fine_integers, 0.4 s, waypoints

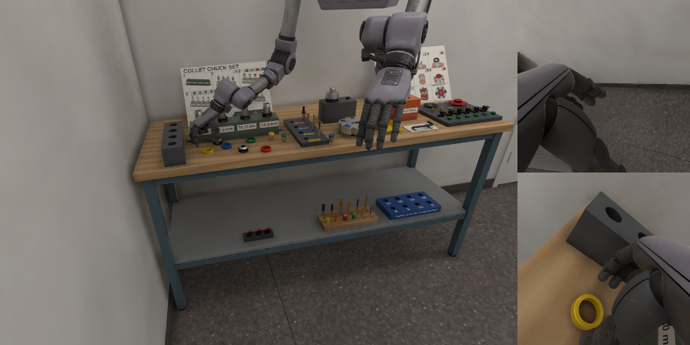R 431 -417 866, 0 0 -100, 71 -70 0, 65, tips 15 7 124, 24 86 126, 5 87 125, -11 40 66, -27 38 59. L 569 255 1085, 0 0 -100, -100 0 0, 96, tips 15 12 123, 26 -105 124, 5 -106 125, -16 -106 122, -40 -102 103. Base. Camera 1230 416 1357, -70 -51 -49, -57 82 -5
43099,-41720,86604,-28993,-12070,68,6502,1461,670,12400,2409,8649,12554,500,8694,12514,-1128,3975,6587,-2707,3772,5919,56896,25494,108548,-22204,22218,0,9600,1503,1199,12308,2592,-10544,12443,500,-10621,12530,-1612,-10634,12168,-3973,-10203,10318,0,0,0

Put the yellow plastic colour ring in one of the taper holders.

43064,-41787,86199,-28967,-12064,8,6475,1474,756,12401,2417,8653,12553,500,8603,12515,-1136,3974,6597,-2716,3787,5911,56880,25491,108544,-22205,22226,1,9600,1500,1199,12308,2592,-10544,12443,500,-10621,12530,-1612,-10634,12168,-3972,-10203,10318,-3,-9,-1
